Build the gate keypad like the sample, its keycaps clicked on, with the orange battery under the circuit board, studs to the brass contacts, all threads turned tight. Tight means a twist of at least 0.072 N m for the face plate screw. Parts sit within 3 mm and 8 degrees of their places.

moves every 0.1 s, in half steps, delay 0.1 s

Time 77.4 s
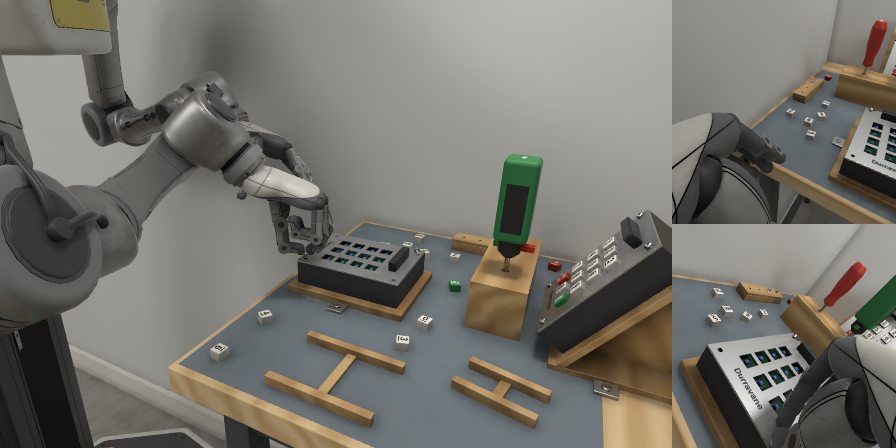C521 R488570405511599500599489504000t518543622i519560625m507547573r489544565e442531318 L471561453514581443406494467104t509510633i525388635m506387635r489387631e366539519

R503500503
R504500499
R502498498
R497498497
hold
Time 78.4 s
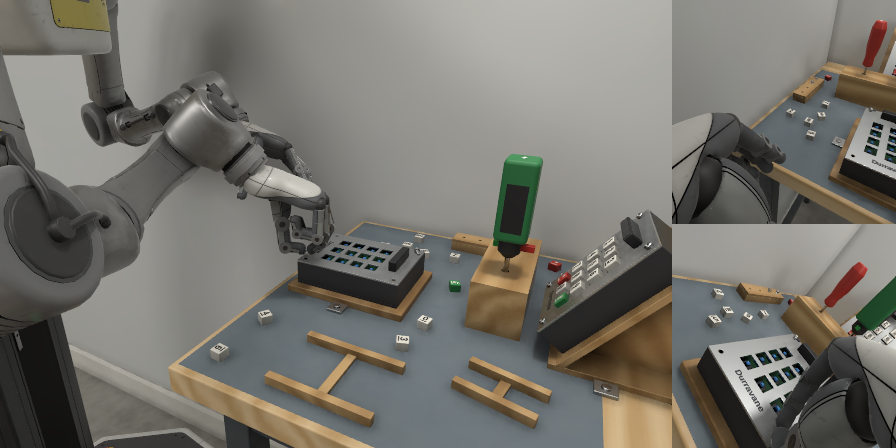C521 R488570405511599500599489504000t518543622i519560625m507547573r489544565e442531318 L471561453514581443406494467104t509510633i525388635m506387635r489387631e366539519

R498504498
hold
hold
R498498500
R498494500t500501501i501494497
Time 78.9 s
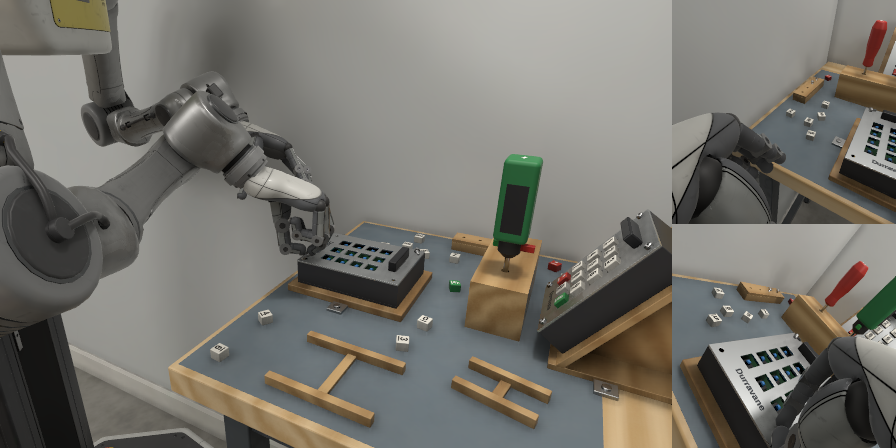C521 R488571405511599500599489504000t519543621i519560625m507547573r489544565e442531317 L471561453514581443406494467104t509510633i525388635m506387635r489387631e366539519

hold
hold
hold
R498498498
R498496498
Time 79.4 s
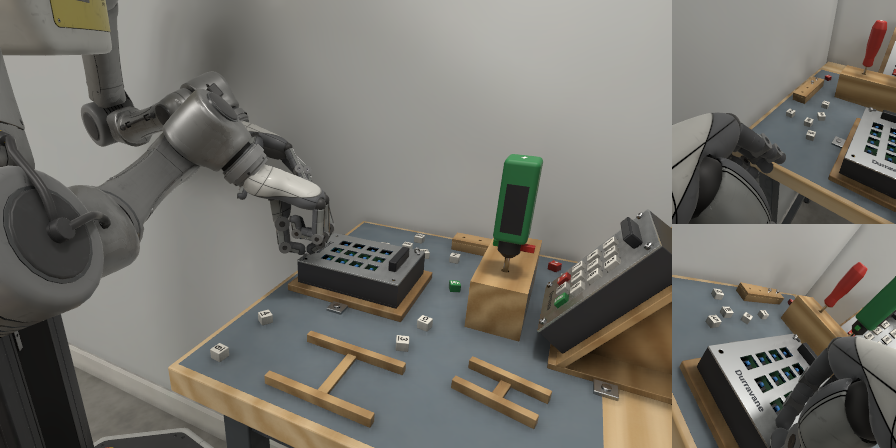C521 R488570405511599500599489504000t518542622i519559625m507547573r489544565e442531318 L471561453514581443406494467104t509510633i525388635m506387635r489387631e366539519

R498498500
R496500501
R496500499
R497500497
R499500496
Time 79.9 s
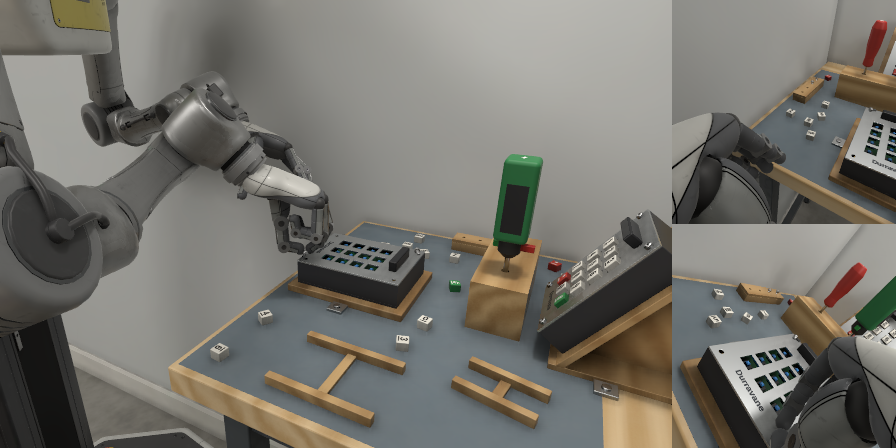C521 R488570405511599500599489504000t518542623i519559625m507547573r489544565e442531318 L471561453514581443406494467104t509510633i525388635m506387635r489387631e366539519

R501500496
R502500498
R502500500e510496500
R503500503
R501500504
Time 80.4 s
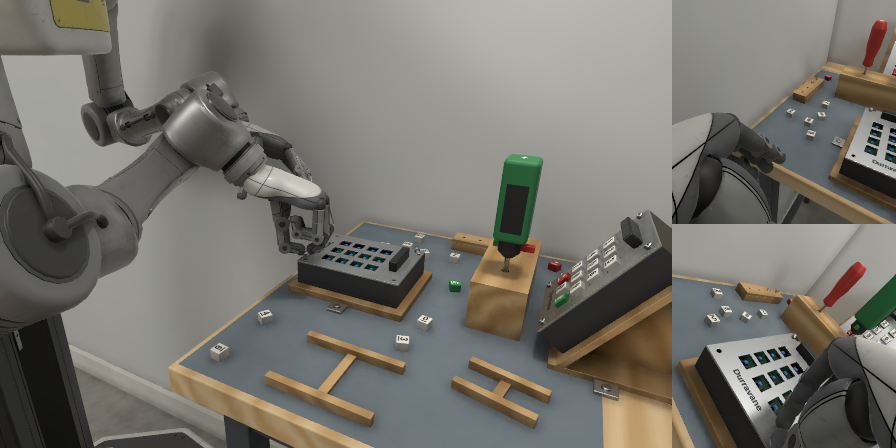C521 R488570405511599500599489504000t518542623i519559625m507547573r489544565e443530317 L471561453514581443406494467104t509510633i525388635m506387635r489387631e366539519

R497500505
R495498503
R494498501
R494500499
R495500497
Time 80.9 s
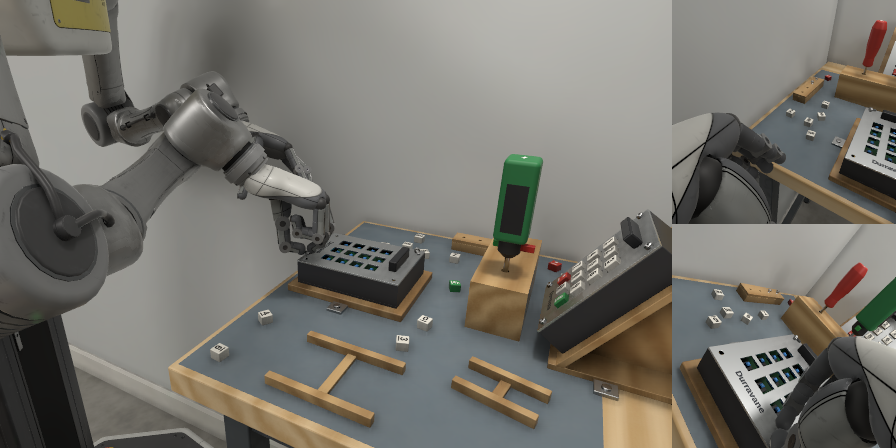C521 R488570406511599500599489504000t518542623i519559625m507547573r489544565e443531318 L471560453514581443406494467104t509510633i525388635m506387635r489387631e366539519

R499500496
hold
hold
hold
R500502500
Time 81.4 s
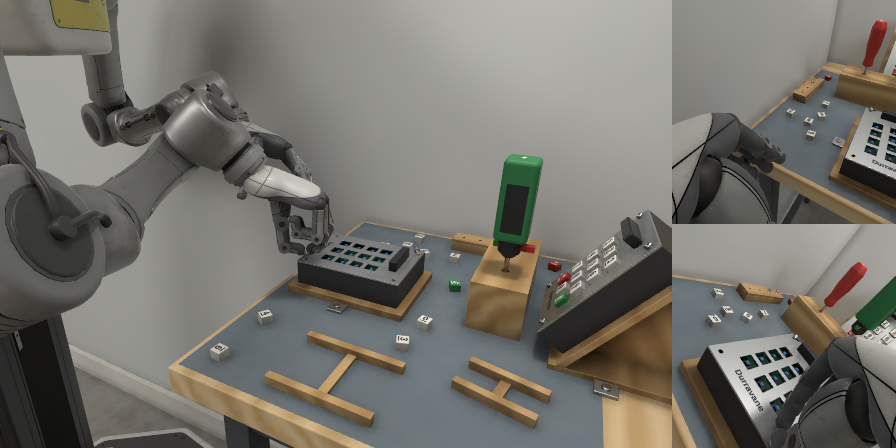C521 R488570405511599500599489504000t518542623i519559625m507547573r489544565e443531317 L471561453514581443406494467104t509510633i525388635m506387635r489387631e366539519

R500504500
R498504498
R498502498
R498498498
R498496498
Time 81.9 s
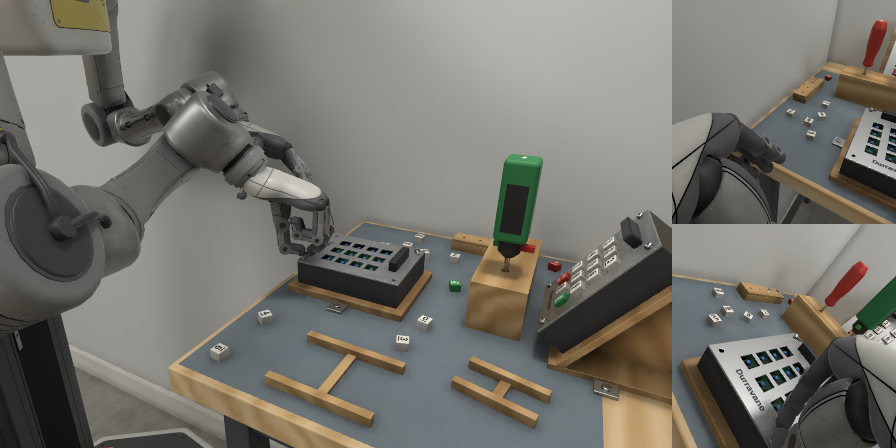C521 R488571405511599500599489504000t518542622i519559625m507547573r489544565e443531317 L471561453514581443406494467104t509510633i525388635m506387635r489387631e366539519

R498496498
hold
R498498500
hold
hold
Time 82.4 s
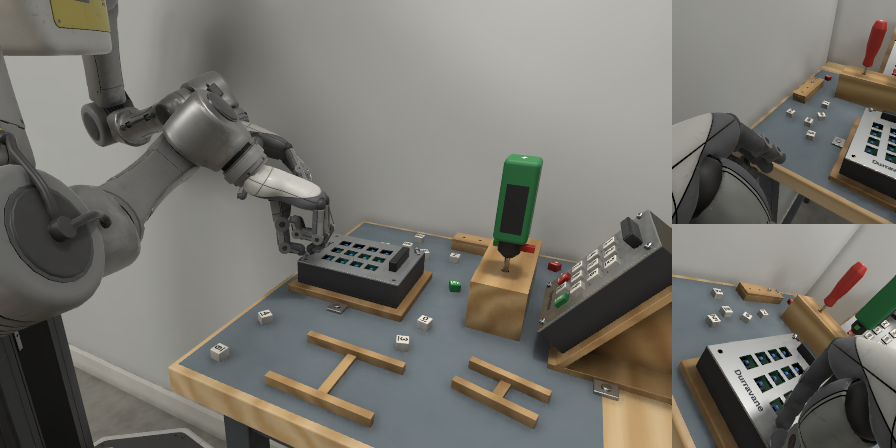C521 R488570405511599500599489504000t518542623i519559625m507547573r489544565e443531317 L471560453514581443406494467104t509510633i525388635m506387635r489387631e366539519

hold
R498496498
R497498497
R497500495
R496500499
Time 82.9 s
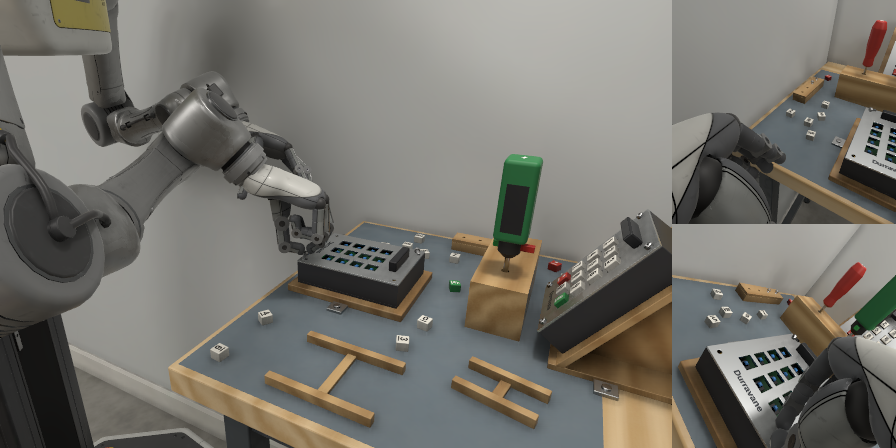C521 R488570405511599500599489504000t518542623i519559625m507547573r489544565e443531317 L471561453514581443406494467104t509510633i525388635m506387635r489387631e366539519

hold
R497500505
R497500507
R501498504
R502498502
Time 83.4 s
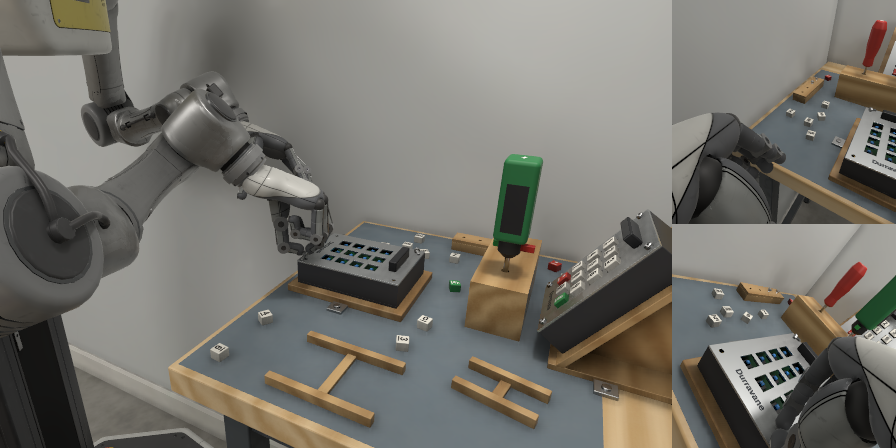C521 R488570406511599500599489504000t518542623i519559625m507547573r489544565e442531318 L471561453514581443406494467104t509510633i525388635m506387635r489387631e366539519

R504500499
R503500497
R501498494
R496498493
R495500495
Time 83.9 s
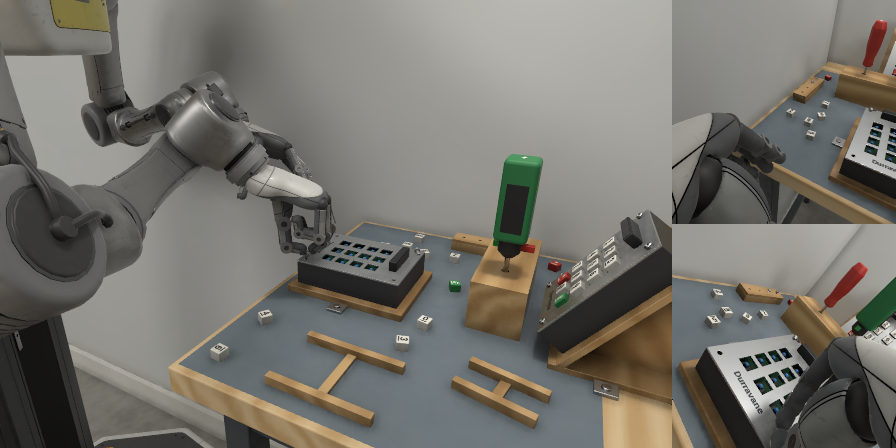C521 R489570405511599500599489504000t518542623i519559625m507547573r489544565e443531317 L471561453514581443406494467104t509510633i525388635m506387635r489387631e366539519

R493500497
R494500501
R497500505
hold
hold
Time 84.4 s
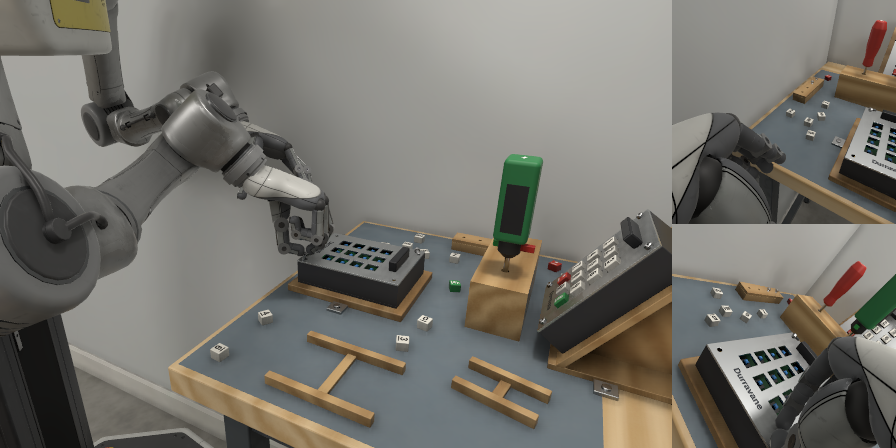C521 R488570405511599500599489504000t518542623i519559625m507547573r489544565e442531317 L471560453514581443406494467104t509510633i525388635m506387635r489387631e366539519

hold
R498502500
R498504500
hold
hold
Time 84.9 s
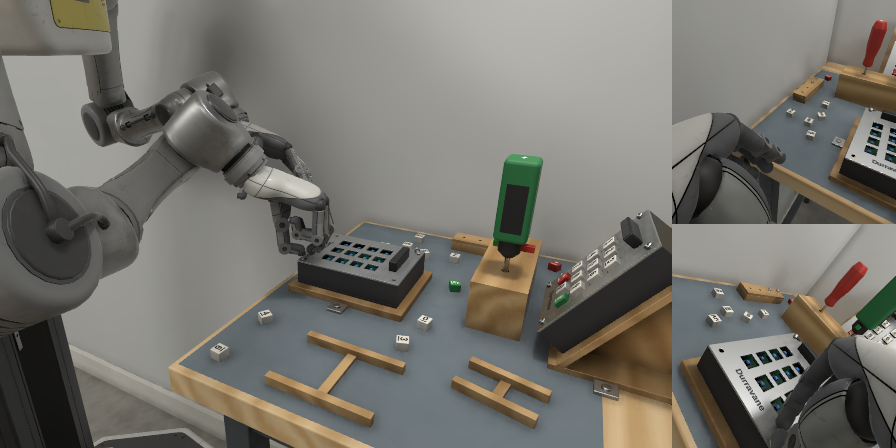C521 R488571405511599500599489504000t518542623i519559625m507547573r489544565e442531318 L471560453514581443406494467104t509510633i525388635m506387635r489387631e366539519

R500498498
R500494498
hold
Rt501503499i501496498
hold
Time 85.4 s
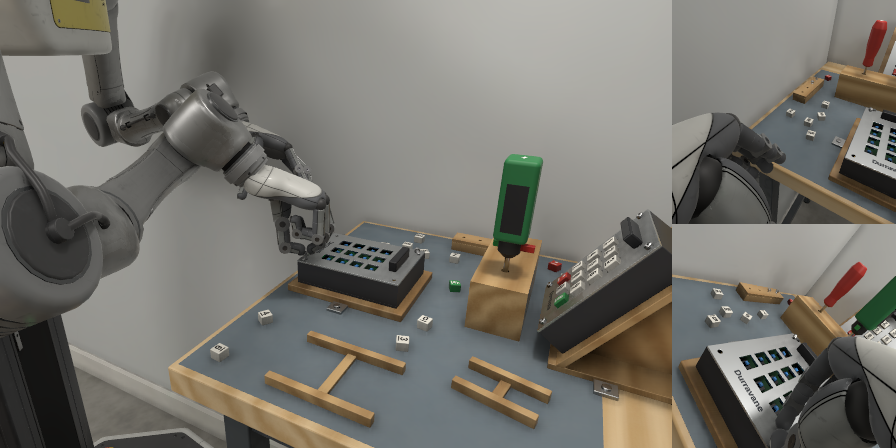C521 R488570405511599500599489504000t518542623i519559625m507547573r489544565e442531317 L471561453514581443406494467104t509510633i525388635m506387635r489387631e366539519

hold
R498496498
R498492498e508496498
R498490498e510496498
R498488500e506498501
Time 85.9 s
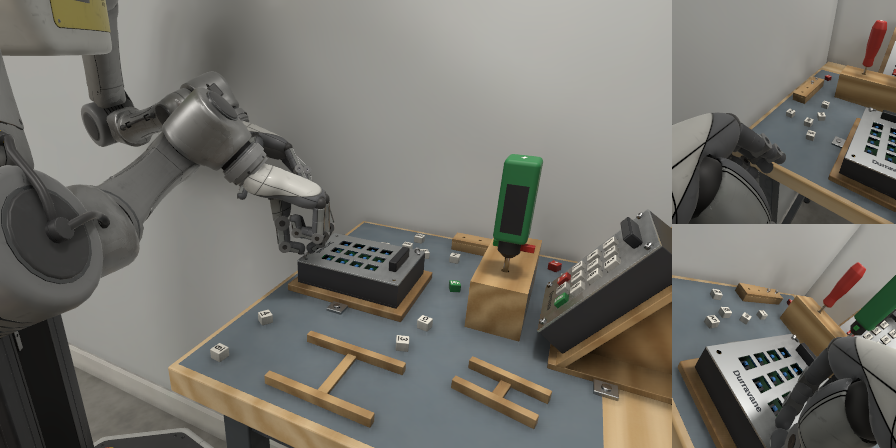C521 R488569405511599500599489504000t518542623i520559625m507547573r489544565e443531317 L471561453514581443406494467104t509510633i525388635m506387635r489387631e366539519

hold
hold
hold
L507504496505504497500
L518508490510510492500
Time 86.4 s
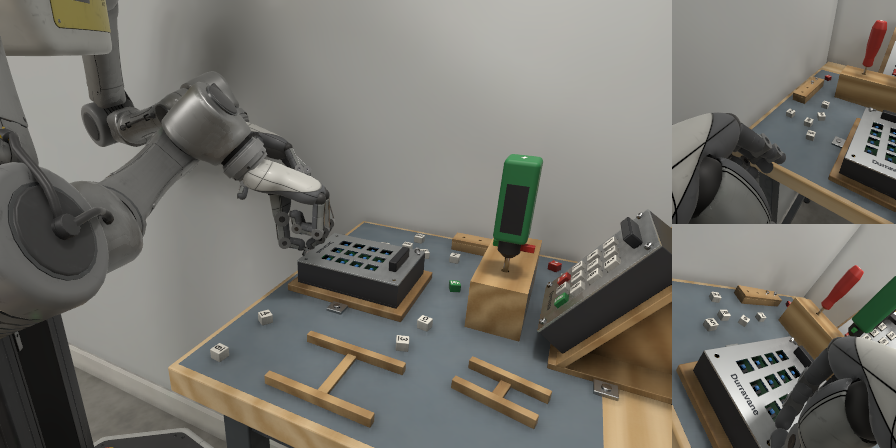C521 R488568405511599500599489504000t518542623i520559625m507547573r489544565e443530317 L471561453514581443406494467104t509510633i525388635m506387635r489387631e366539519

L528512486516514488500
L531514485517516486500
L531516485519518484500
L531518483518518482500
L533518482516518480500
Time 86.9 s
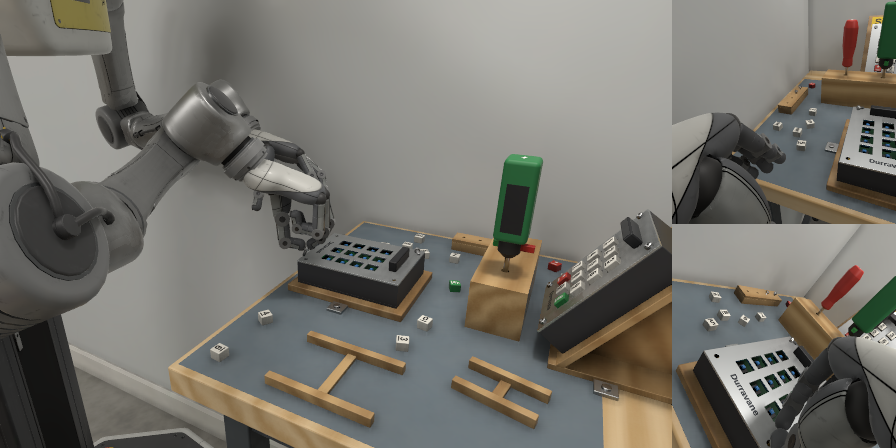C521 R488568405511599500599489504000t518542623i520559625m507547573r489544565e443530317 L478564450517587453402508480104t509510633i525388635m506387635r489387631e375540519

L533518484516518480500
L531518485516518478500
L531518485514518479500
L531518485511518477500
L532518487511518477500e522500499
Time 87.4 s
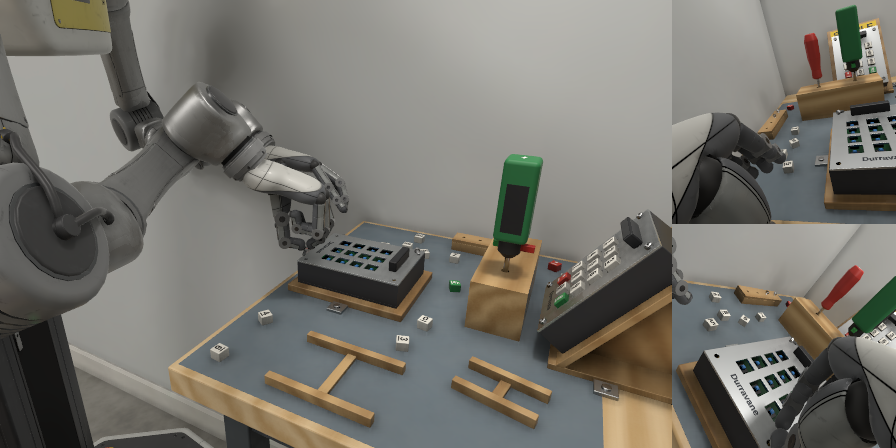C521 R488568405511599500599489504000t518542623i520559625m507547573r489544565e443530317 L488570446526589463404528500104t509510633i525388635m506387635r489387631e382541519

L532518487509518477500e521502495
L530518487507516478500e516506488
L526514488505514478500e511508485
L520510489504512483500e507506486
Rt501504498i500497498 L509506496
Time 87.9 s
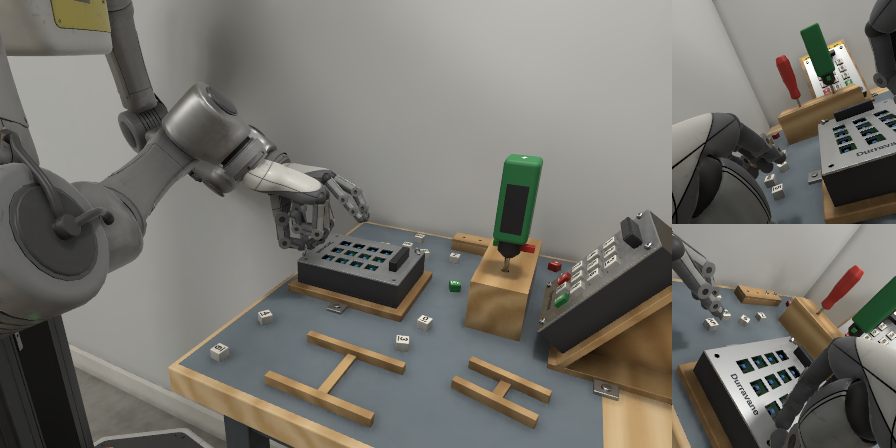C521 R488568405511599500599489504000t518542623i520559625m507547573r489544565e443530317 L497575442539586466413546518104t509510633i525388635m506387635r489387631e387542517

hold
hold
hold
hold
hold
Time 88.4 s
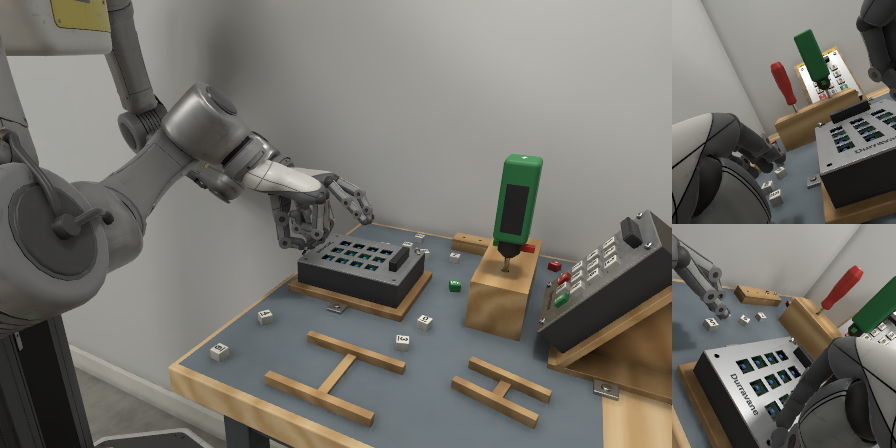C521 R488568405511599500599489504000t518543622i519559625m507547573r489544565e443530317 L499576442541584465415549521104t509510633i525388635m506387635r489387631e387543516

hold
L500498500
hold
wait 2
R496498501501494496500
R496500501500488490500
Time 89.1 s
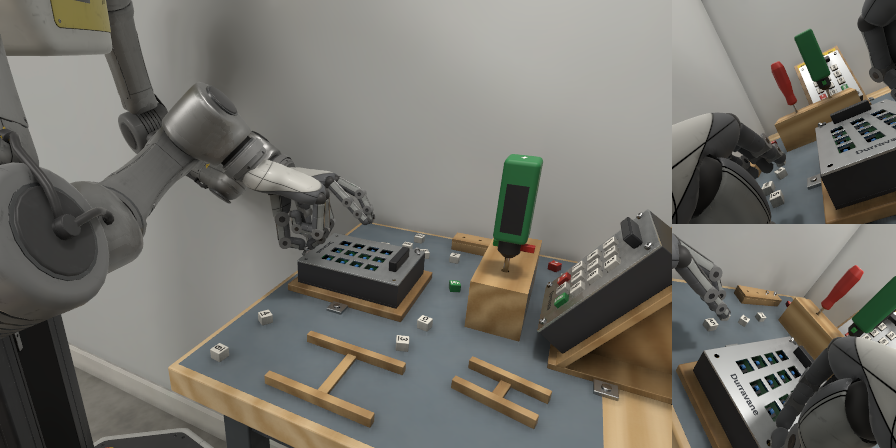C521 R488568405511599500599489504000t518543622i519559625m507547573r489544565e443530317 L499576442541584465415549521104t509510633i525388635m506387635r489387631e388543516

R496500499500480484500
R496500499502476479500
R496502499503474477500
R495504497503474477500e500472461
R493502497505474476500
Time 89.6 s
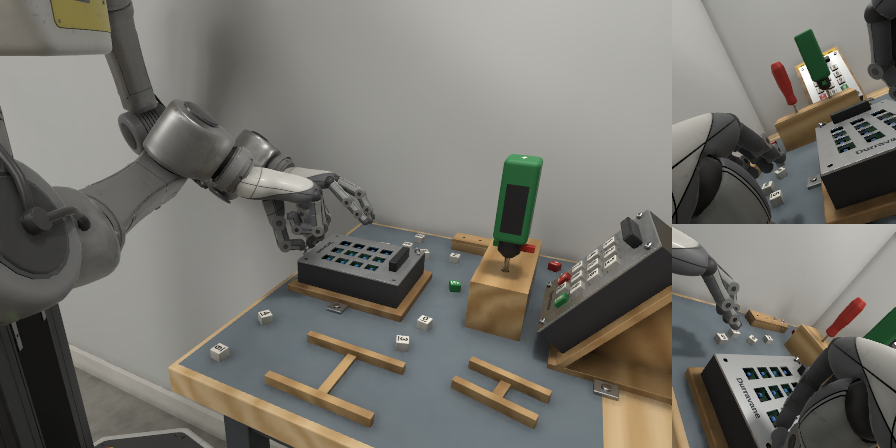C521 R488568405526597504594474522000t518543622i519559625m507547573r489544565e442526310 L499576441541584465415549521104t509510633i525388635m506387635r489387631e388543516

R496502499505472476500
R496502499507472478500
R495504497508472480500
R495504497510474479500e501468467
R497502497510474479500
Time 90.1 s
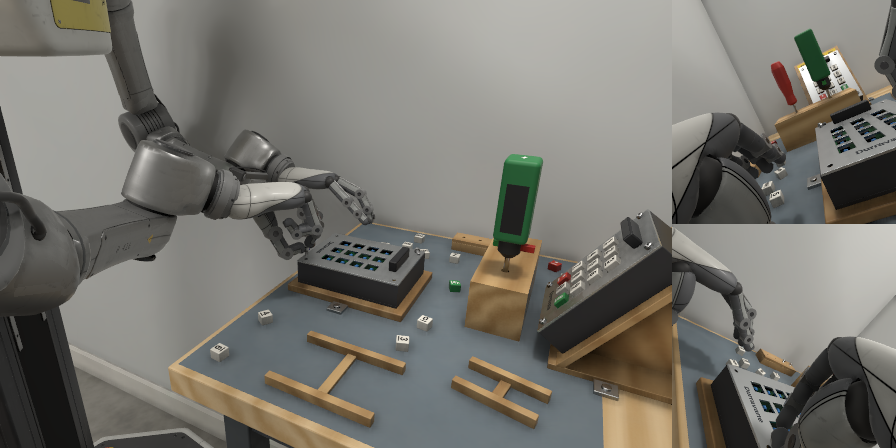C521 R488569405543589517578454542000t518543622i519559625m507547573r489544565e441519300 L499576441541584465415549521104t509510633i525388635m506387635r489387631e388543516

R498502498509478484500
R498502498508482488500
hold
L498498502500500498500
R498498500502498500500
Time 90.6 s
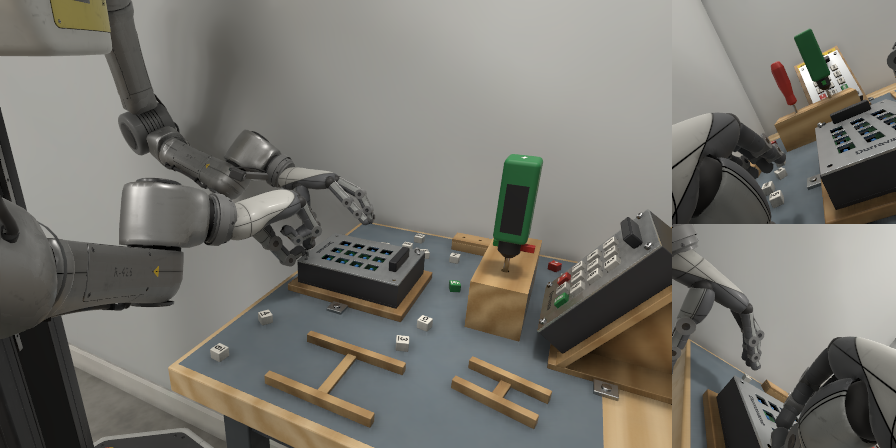C521 R488569405550581530563442551000t518543622i519559625m507547573r489544565e441513295 L499576441541585465415549521104t509510633i525388635m506387635r489387631e388543516

hold
hold
L495492495508498498500
L493484489517496494500
L495478485523496493500
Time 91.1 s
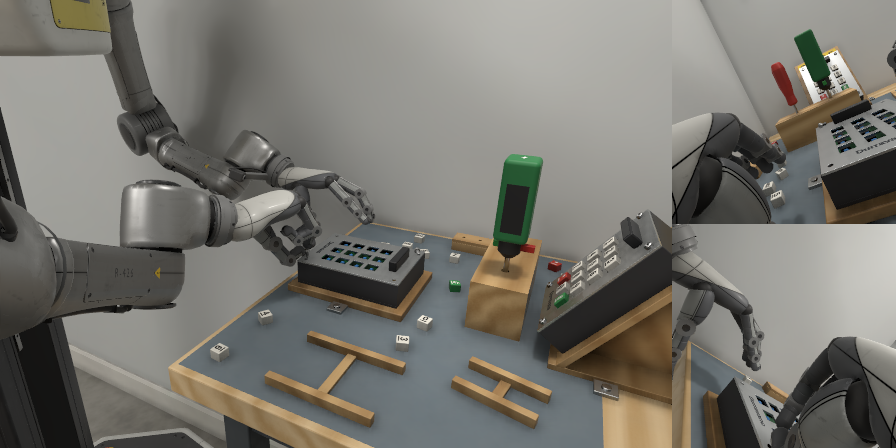C521 R488569405550581531563441551000t518543622i519559625m507547573r489544565e442513295 L499575441542585467416550521104t509510633i525388635m506387635r489387631e387543515

L494474481528494490500
L493470479532494489500
L491472479532492489500
L492472481532492487500
L492472481532492487500e513508466
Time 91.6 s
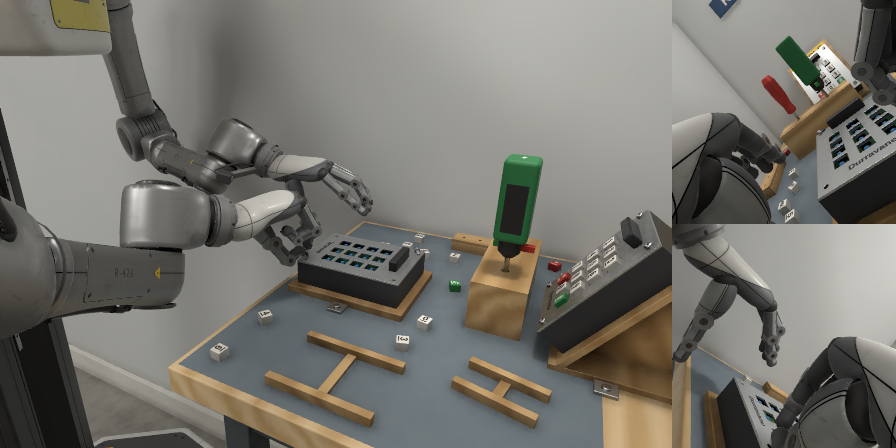C521 R488569405550581531563441551000t518543622i519559625m507547573r489544565e442513295 L498569437551586493419551530104t509510633i525388635m506387635r489387631e389546508

R498498502 L494472481530494489500
L494474481528494490500
L495478485525494490500
L493482489519496492500
L495490495511498495500
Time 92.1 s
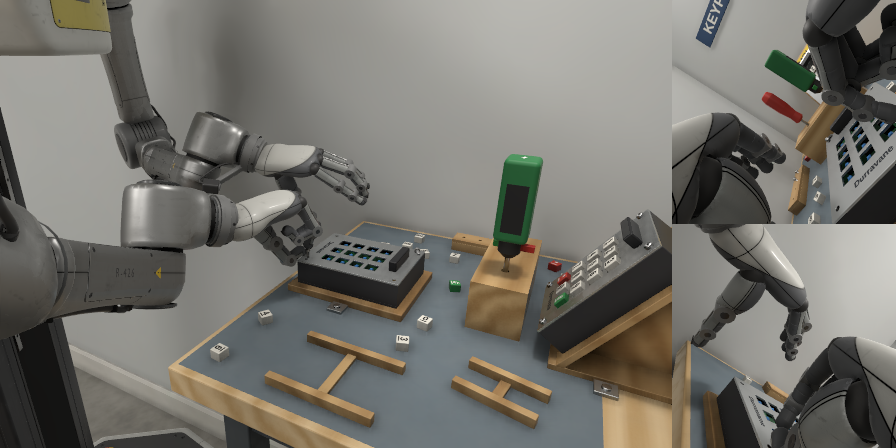C521 R488569405550581531563441551000t518543622i519559625m507547573r489544565e442513295 L497561433560578520422550539104t509510633i525388635m506387635r489387631e392548498

hold
hold
hold
hold
hold
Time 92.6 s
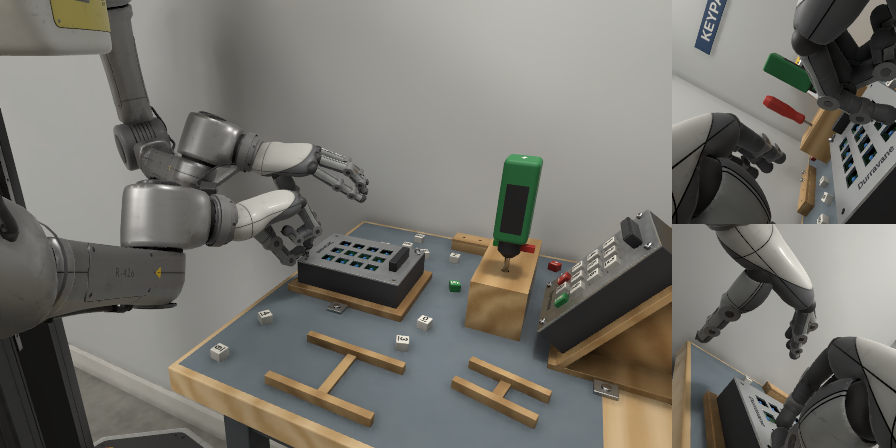C521 R488569405550581531563441551000t518543622i519559625m507547573r489544565e442513295 L497560433560576523423549540104t509510633i525388635m506387635r489387631e392548497

L498500502
hold
Rt500502500i501496498
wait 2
R494500501
R492502502
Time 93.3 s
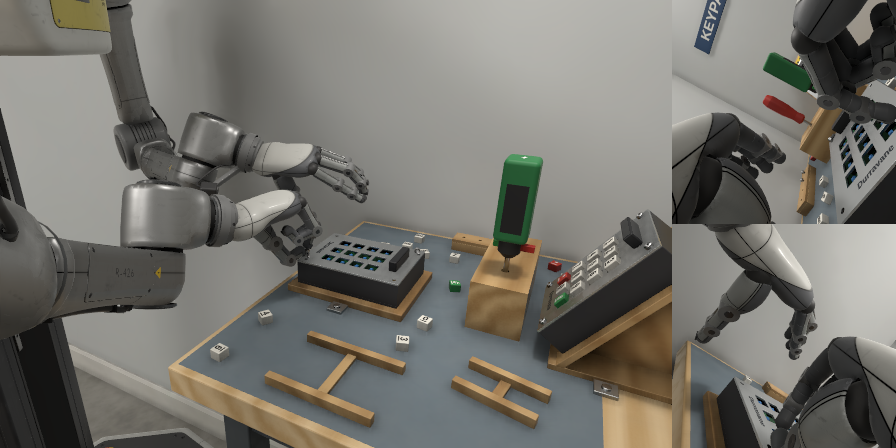C521 R488569405550581531563441551000t518542623i519559624m507547573r489544565e442513295 L497561433560576523423549540104t509510633i525388635m506387635r489387631e392548497

R495502503t500503498i500496498
R498502502
R498502502
R498502502
hold
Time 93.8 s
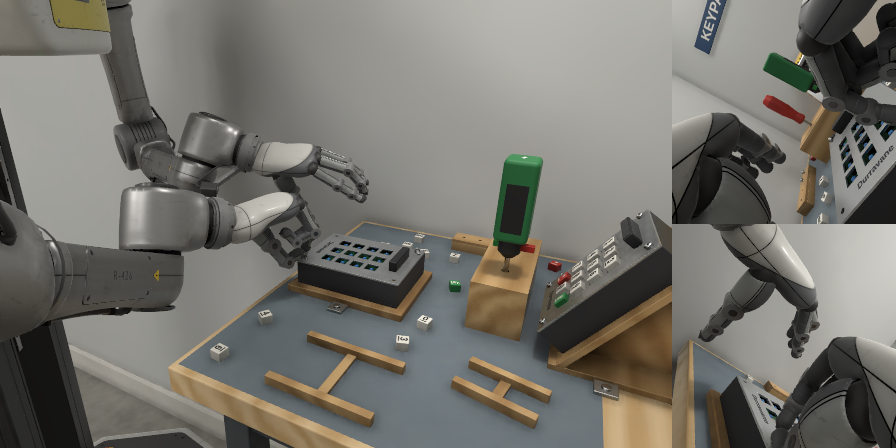C521 R488570405550581531563441551000t518542622i519558624m507547573r489544565e441514296 L497561433560576523423549540104t509510633i525388635m506387635r489387631e392548497

R500500500
hold
hold
R500500502497500503500
R500502502495502507500
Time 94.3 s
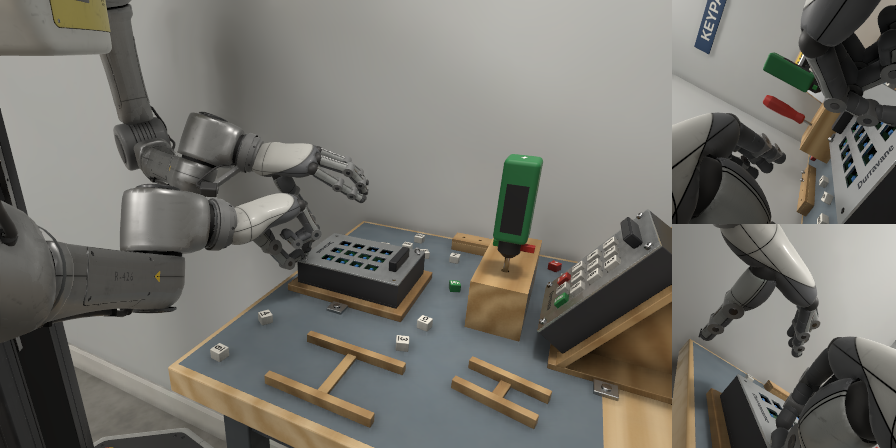C521 R488570405550581531563441551000t518542622i519559624m507547573r489544565e441514296 L497561433560576523423549540104t509510633i525388635m506387635r489387631e392548497

R500502500492502510500
R500502500488502513500
R500502500489502515500
R500502500489500515500
hold
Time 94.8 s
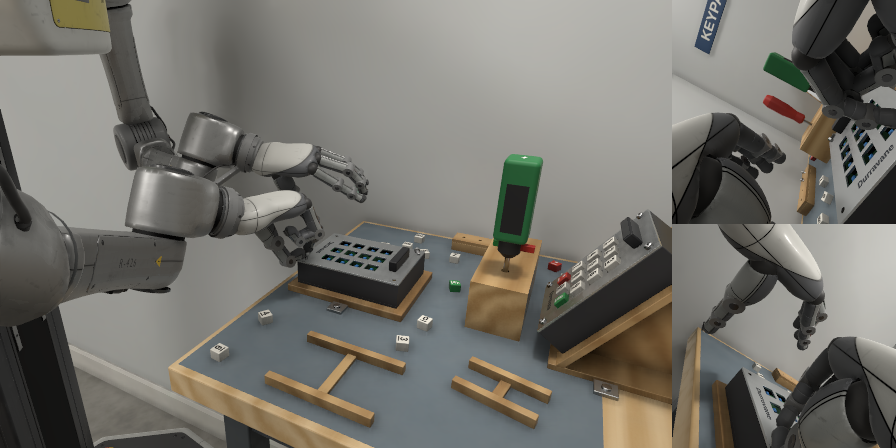C521 R488571405542587525569452554000t519543621i519560624m507547573r489544565e444513296 L497561433560576523423549540104t509510633i525388635m506387635r489387631e392548497

R498504498497500503500
hold
hold
hold
R498500500
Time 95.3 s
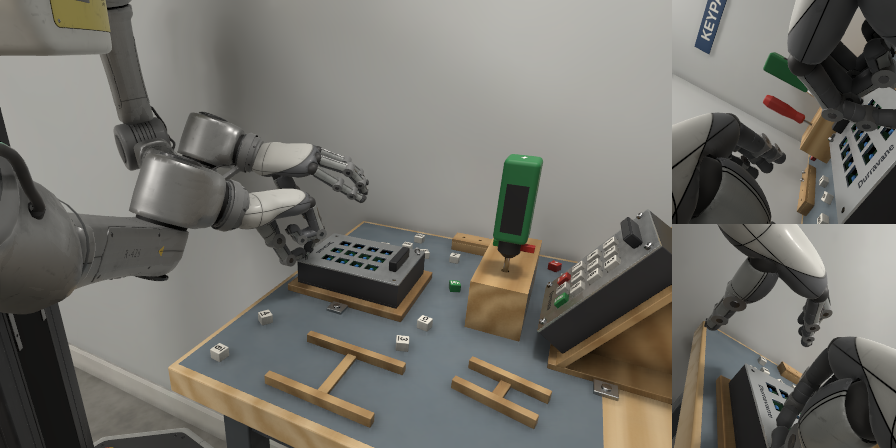C521 R488571405539590522570456556000t519543621i519560624m507547573r489544565e445512296 L497560433560576523423549540104t509510633i525388635m506387635r489387631e392548497

R498498502
hold
R498498502
R499498504
hold
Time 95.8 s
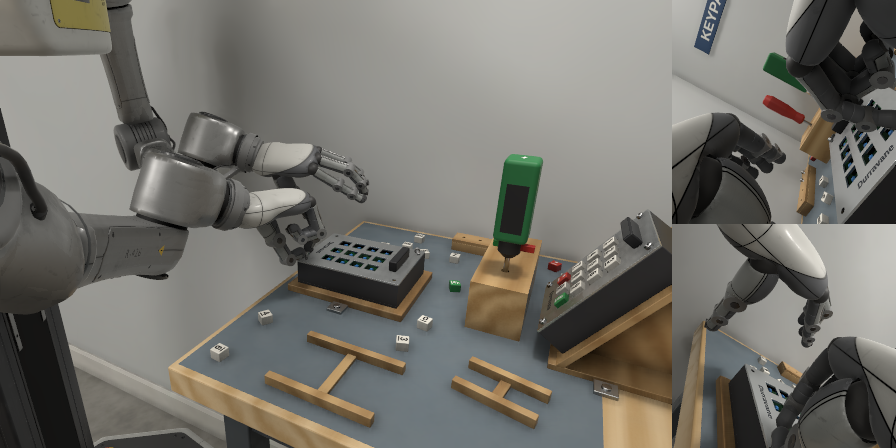C521 R488571405539590522571456556000t518543622i519559624m507547573r489544565e446512297 L497561433560576523423549540104t509510633i525388635m506387635r489387631e392548497

hold
R498498502
hold
hold
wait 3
R499498504
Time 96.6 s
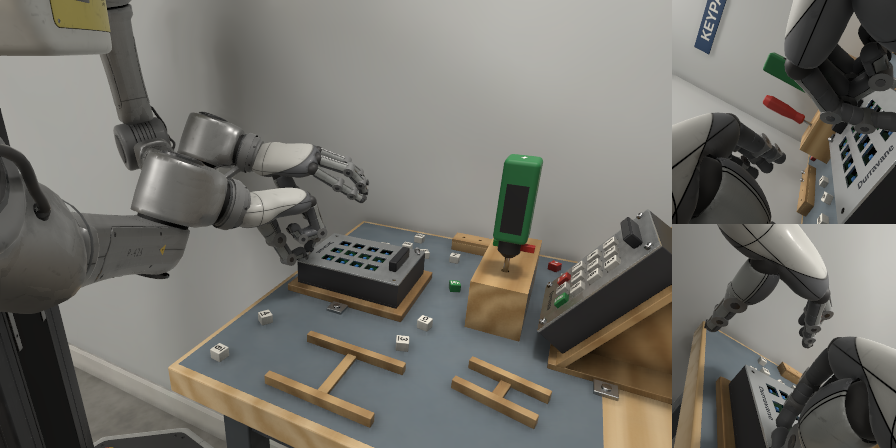C521 R488571406539590522571456556000t518543622i519559624m507547573r489544565e446512297 L497561433560576523423549540104t509510633i525388635m506387635r489387631e392548497

hold
hold
R496500501
Rt500502500i501495498
hold
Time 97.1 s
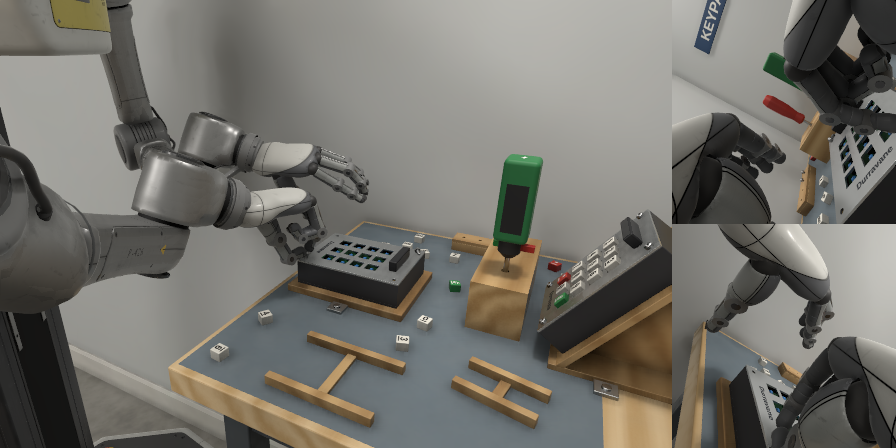C521 R488571406539590522571456556000t518543622i519559624m507547573r489544565e446513297 L497561433560576523423549540104t509510633i525388635m506387635r489387631e392548497

R498500500
hold
R498502500
hold
hold
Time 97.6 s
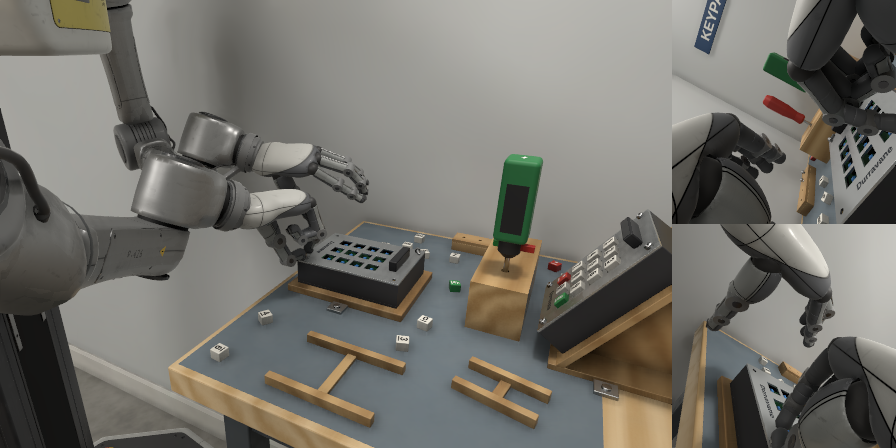C521 R488571406539590522571456556000t518542622i519559625m507547573r489544565e446513297 L497560433560576523423549540104t509510633i525388635m506387635r489387631e392548497

R498502500
hold
R498500498
hold
R497502497
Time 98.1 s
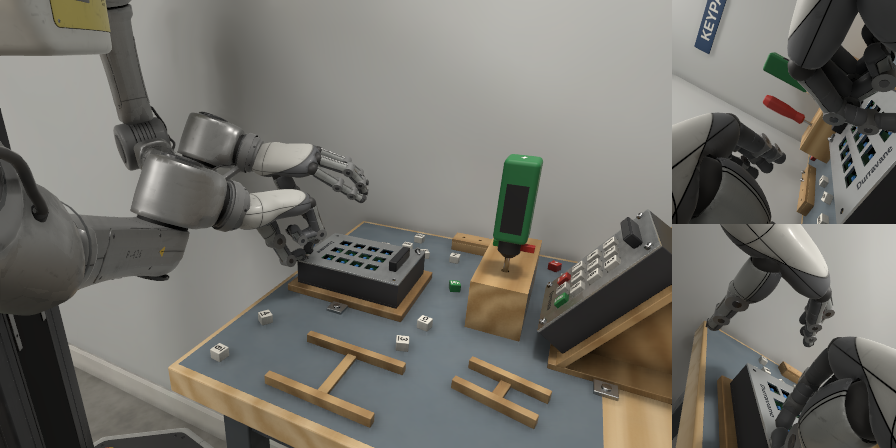C521 R488571406539590522571456556000t518543622i519559625m507547573r489544565e445513297 L497561433560576523423549540104t509510633i525388635m506387635r489387631e392548497

hold
R497502497
hold
R497504497
hold
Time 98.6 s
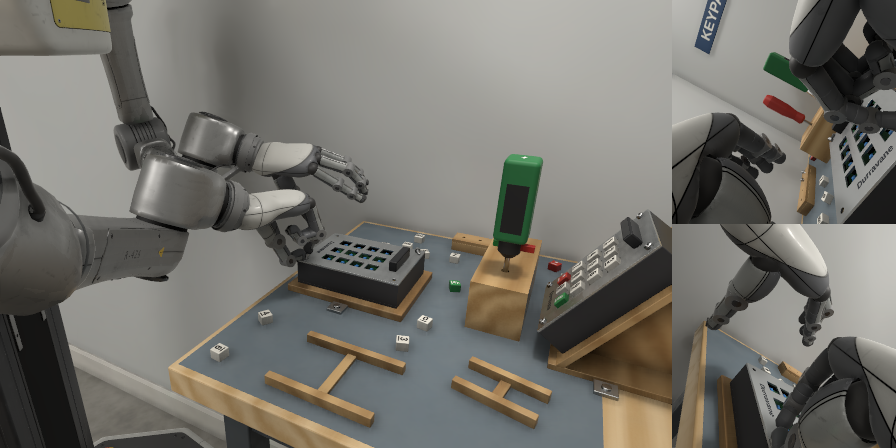C521 R488571406539590522571456556000t518543622i519559625m507547573r489544565e445513297 L497561433560576523423549540104t509510633i525388635m506387635r489387631e392548497

hold
hold
R498500498t500501500i501497499
R498498498t500499500i500499500
Ri500501500
R498496500
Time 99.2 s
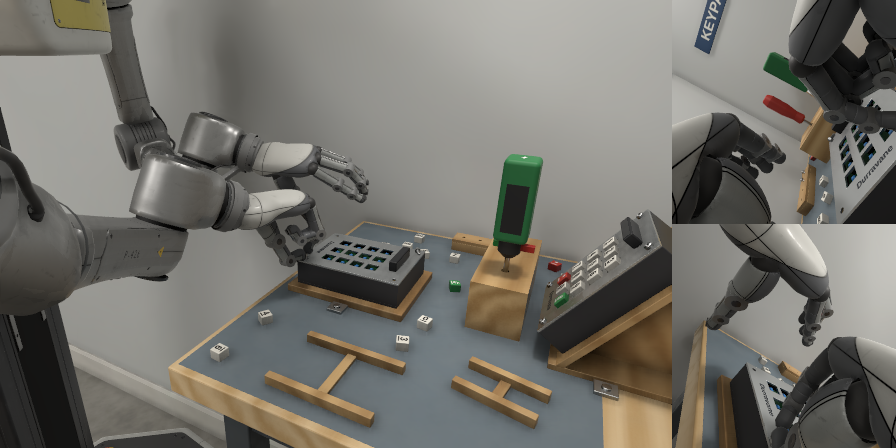C521 R488571405539590522571456556000t518543623i520559625m507547573r489544565e445512297 L497561433560576523423549540104t509510633i525388635m506387635r489387631e392548497

R496490501498500502500t500499500i500502500e510494500
R498484502497500505500t500499500e516490498
R500480500492502510500t499495500i499505500m500500502r500500502e527484502
R500480498487502517500i499505499m500500504r500499504
R500484498484502520500m499500505r500499505
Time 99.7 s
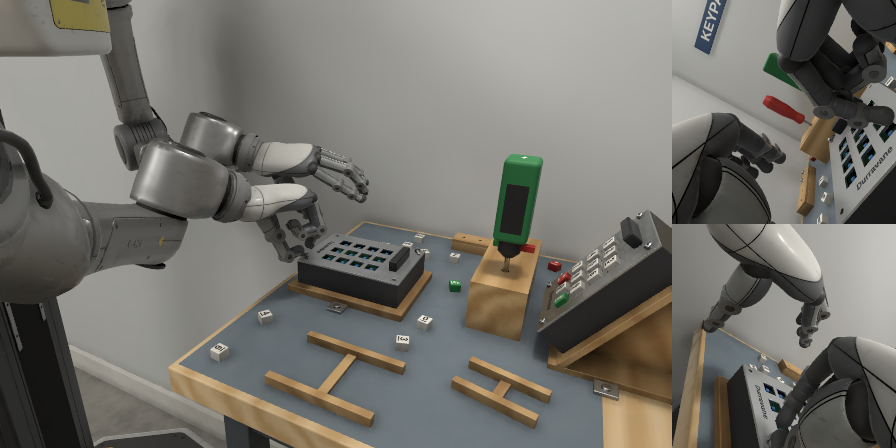C521 R488568405535592519573461556000t518540622i519562625m507547574r489544565e448510296 L497560433560576523423549540104t509510633i525388635m506387635r489387631e392548497

R500486498486502520500t500498500i500501499m499500502
R498490498490500512500m500500502r500500502
Rm500500502r500500501 L496498501
Rr500500501
hold
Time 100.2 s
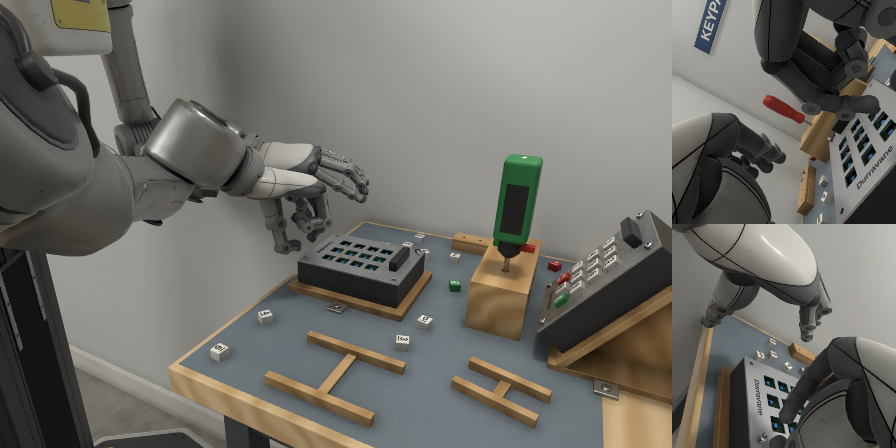C521 R488566403523597510577476559004t517536622i519566624m507546579r489543571e455506297 L497561433560576523423549540104t509510633i525388635m506387635r489387631e392548497

L500498502498500500500
L509498504491500504500
R498498502 L519496504481500508500
R505488503500502500500 L528496504472500514500
R513480505500506502500 L534494505467500518500
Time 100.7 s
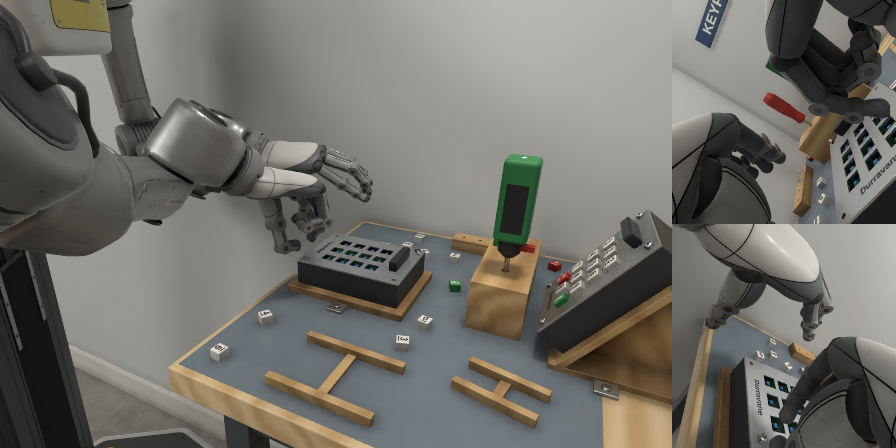C521 R488566404523597510577476559004t517536622i519566624m507546580r489543571e455506298 L499560433558579518421549537104t509510633i525388635m506387635r489387631e393548497

R531476510499510504500 L538494506463498516500
R548476514497514507500e543490525 L539494508461498517500e531494512
R565478516496520509500e553490537 L539496508460500515500e533492517
R578482518496526511500e555494545 L539494508460500513500
R582490521497530513500e554498551 L537496508460498513500
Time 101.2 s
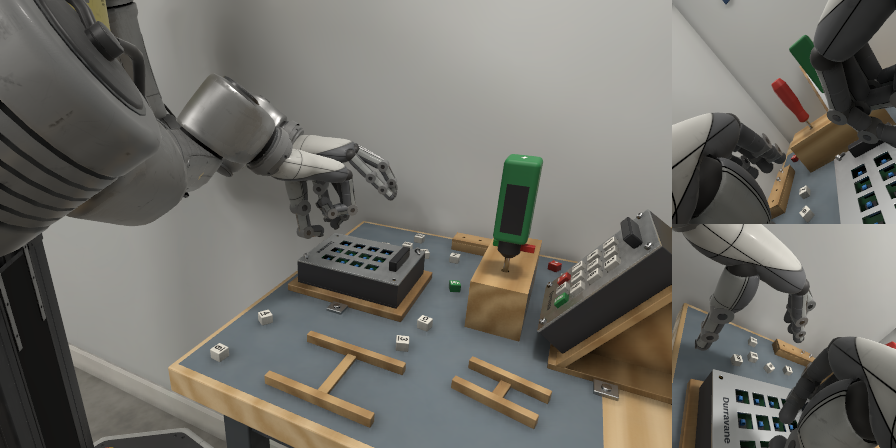C521 R499561406518598506585481550004t517536622i519566624m507546580r489543571e464504303 L509560433544589489413546520104t509510633i525388635m506387635r489387631e401547499

R584494518497532513500e553498556 L537496508462498513500
R584500516497532513500e547500555 L537498508459500511500
R582504517499530513500e541502554 L539498508459500509500
R571510517500524510500e533502548 L536498506461498509500
R558516514499518506500 L534500507461498507500
